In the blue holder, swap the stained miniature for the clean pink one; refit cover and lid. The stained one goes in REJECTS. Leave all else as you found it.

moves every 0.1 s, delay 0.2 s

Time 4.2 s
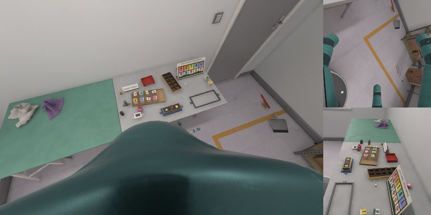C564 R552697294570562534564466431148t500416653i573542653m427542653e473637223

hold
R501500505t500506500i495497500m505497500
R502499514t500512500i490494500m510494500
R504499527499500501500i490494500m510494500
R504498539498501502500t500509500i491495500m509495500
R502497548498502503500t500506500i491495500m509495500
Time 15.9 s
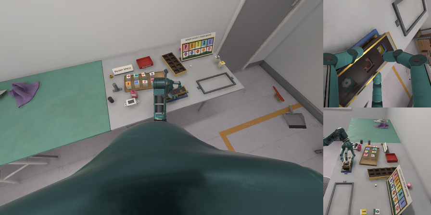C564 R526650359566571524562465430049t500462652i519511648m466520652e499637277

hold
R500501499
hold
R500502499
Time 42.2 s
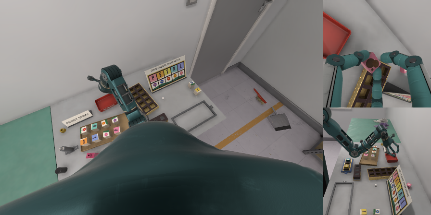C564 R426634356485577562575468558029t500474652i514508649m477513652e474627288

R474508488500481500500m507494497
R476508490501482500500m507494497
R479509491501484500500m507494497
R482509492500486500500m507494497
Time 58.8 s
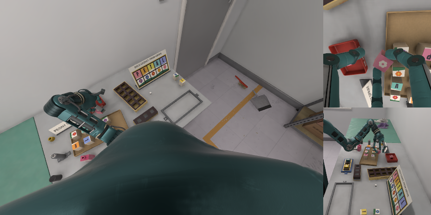C564 R408639319500599515498515401042t500465653i523513654m477513654e455626267

B451503422
B449503419
R500500500 B448503416
B448504415
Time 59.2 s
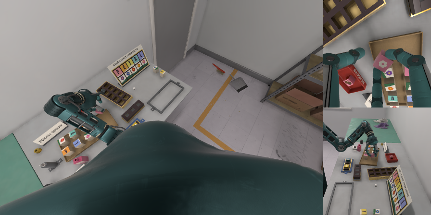C564 R408639319500599515497515401042t500465653i523513654m477513654e455626267

B448504414
B449504417
B451503421
B454503424
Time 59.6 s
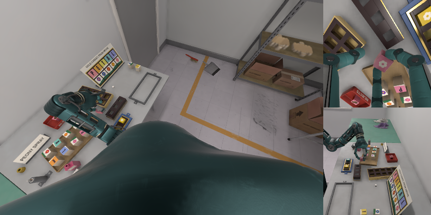C564 R408639319500599515497515401042t500465653i523513654m477513654e455626268

B457503429
B461503435
B464502443
R499500500 B470502452
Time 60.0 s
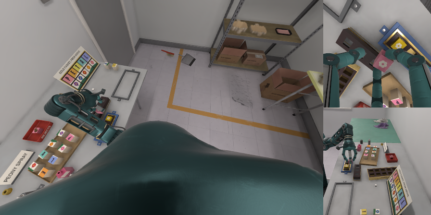C564 R408639319500599515497515401042t500465653i523513654m477513654e455626268

B475502460
B481501468
R499501501 B486501479
B492501488
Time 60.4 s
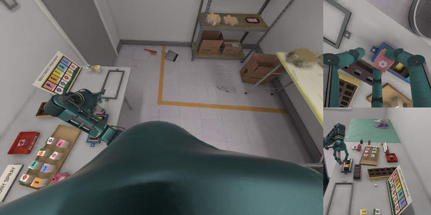C564 R408639320500599515497515401042t500465653i523513654m477513654e453626269

R498500500
R499500500
hold
hold
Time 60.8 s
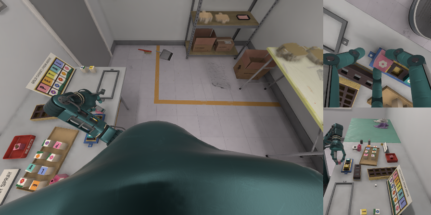C564 R408639319500599515497515401042t500465653i523513654m477513654e453626269

R500500500500499500500
hold
hold
R500500500
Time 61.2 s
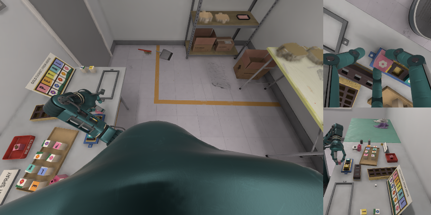C564 R408639319500599515498515401042t500465653i523513654m477513654e453626269

hold
hold
R496501493499500499500 B500500500
R491503486498499499500
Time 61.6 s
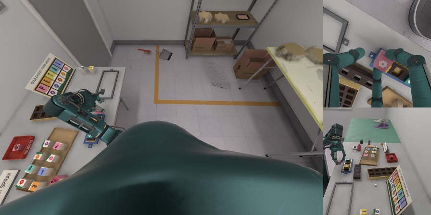C564 R408639319500599515498515401042t500465653i523513654m477513654e453626269

R484505477497499497500
R480507471496499496500
R478508468495498495500
R479509470494498496500
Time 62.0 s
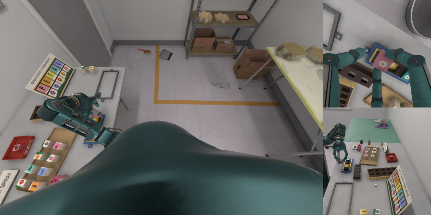C564 R402641310504599511500511401042t500465653i523513654m477513654e450624265

R483511476495498497500
R488513482496499498500
R493513490
R497510496
